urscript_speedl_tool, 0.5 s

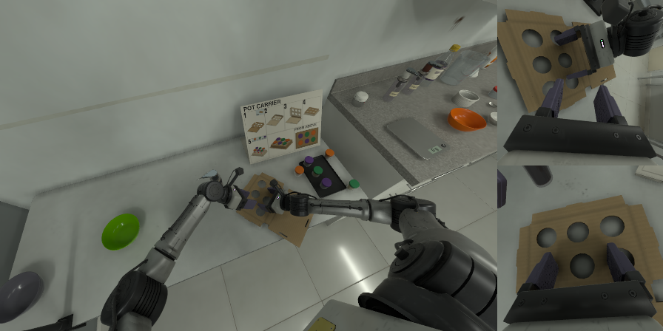R 83 759 297, -65 64 40, 53 0 85, 81. L 0 671 257, 77 64 7, 43 -44 -79, 52. Base. Camera 788, 0 85 53, 100 0 0

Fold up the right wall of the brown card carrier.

speedl(in_tool([-0.028, -0.057, -0.040, 0.51, 0.00, -0.43]), a=5) # right
rq_move(66) # right
speedl(in_tool([0.000, 0.000, 0.000, 0.00, 0.00, 0.00]), a=5) # left
rq_move(113) # left
set_base([0.000, 0.000, 0.000])
